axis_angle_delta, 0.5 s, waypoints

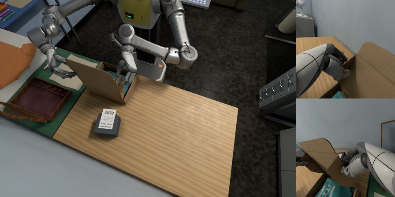R 720 -112 223, -14 81 -57, 99 17 0, 6, tips 17 40 133, 25 62 135, 6 64 135, -11 59 132. L 693 142 230, 69 -34 -64, -43 -90 1, 15, tips 16 -36 134, 26 -69 136, 7 -65 135, -12 -66 131. Base. Camera 996 400 812, -40 -13 -90, -34 94 1

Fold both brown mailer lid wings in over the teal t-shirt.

right position: -0.1 0.3 -0.1; gripper: 0.4; thumb: -0.1 0.2 0.0; index: 0.0 -0.1 -0.1; middle: 0.0 0.0 0.0; ring: 0.0 0.0 0.0
left position: -0.1 -0.7 0.0; rotation: -0.04 -0.05 -1.00 0.5; gripper: 0.0; thumb: 0.0 0.0 0.0; index: -0.2 1.4 -0.4; middle: 0.0 0.1 -0.1; ring: 0.0 0.1 0.0
base: 0.0 0.0 0.0
